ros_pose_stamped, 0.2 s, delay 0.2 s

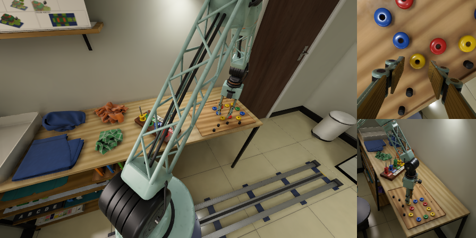R -605 -474 70, 1 0 -100, -70 71 -1, 54. Base. Head -108 44. Camera -45 132 727, -22 -69 -69, -95 31 0
pose: {position: {x: -0.6050, y: -0.4742, z: 0.0700}, orientation: {x: -0.381, y: 0.925, z: -0.003, w: 0.006}}
gripper: {position: 0.0538}
base: {forward: 0.0000, left: 0.0000, turn_left: 0.000}
head: {pan: -1.883, tilt: 0.767}

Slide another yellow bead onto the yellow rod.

pose: {position: {x: -0.6069, y: -0.4736, z: 0.0680}, orientation: {x: -0.381, y: 0.925, z: -0.001, w: 0.000}}
base: {forward: 0.0001, left: 0.0000, turn_left: 0.000}
